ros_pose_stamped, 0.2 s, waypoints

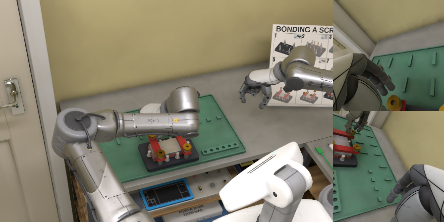R 621 -290 997, 0 0 -100, 71 70 1, 27, tips 14 21 134, 16 80 135, 7 47 80, -11 43 71. L 646 50 934, 1 1 -100, -76 -65 -2, 36, tips 14 -24 134, 26 -77 135, 7 -77 135, -11 -43 71. Base. Camera -352 408 2049, 67 -27 -69, -33 -94 5
right_pose: {position: {x: 0.6205, y: -0.2898, z: 0.9971}, orientation: {x: 0.385, y: 0.923, z: 0.003, w: 0.002}}
right_gripper: {position: 0.0266}
right_thumb: {thumb_x: 0.0137, thumb_y: 0.0211, thumb_z: 0.1342}
right_index: {index_x: 0.0160, index_y: 0.0805, index_z: 0.1351}
right_middle: {middle_x: 0.0070, middle_y: 0.0472, middle_z: 0.0797}
right_ring: {ring_x: -0.0108, ring_y: 0.0432, ring_z: 0.0708}
left_pose: {position: {x: 0.6462, y: 0.0503, z: 0.9345}, orientation: {x: -0.908, y: 0.418, z: -0.003, w: 0.009}}
left_gripper: {position: 0.0365}
left_thumb: {thumb_x: 0.0143, thumb_y: -0.0243, thumb_z: 0.1339}
left_index: {index_x: 0.0258, index_y: -0.0770, index_z: 0.1349}
left_middle: {middle_x: 0.0072, middle_y: -0.0771, middle_z: 0.1350}
left_ring: {ring_x: -0.0108, ring_y: -0.0432, ring_z: 0.0708}
base: {forward: 0.0000, left: 0.0000, turn_left: 0.000}

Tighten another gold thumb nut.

right_pose: {position: {x: 0.6207, y: -0.2899, z: 0.9971}, orientation: {x: 0.385, y: 0.923, z: 0.003, w: 0.002}}
right_gripper: {position: 0.0260}
right_thumb: {thumb_x: 0.0142, thumb_y: 0.0210, thumb_z: 0.1343}
right_index: {index_x: 0.0158, index_y: 0.0798, index_z: 0.1350}
right_middle: {middle_x: 0.0070, middle_y: 0.0474, middle_z: 0.0794}
right_ring: {ring_x: -0.0108, ring_y: 0.0432, ring_z: 0.0709}
left_pose: {position: {x: 0.6467, y: 0.0501, z: 0.9250}, orientation: {x: -0.908, y: 0.419, z: -0.004, w: 0.008}}
left_gripper: {position: 0.0336}
left_thumb: {thumb_x: 0.0148, thumb_y: -0.0268, thumb_z: 0.1339}
left_index: {index_x: 0.0258, index_y: -0.0755, index_z: 0.1349}
left_middle: {middle_x: 0.0072, middle_y: -0.0746, middle_z: 0.1350}
left_ring: {ring_x: -0.0108, ring_y: -0.0431, ring_z: 0.0705}
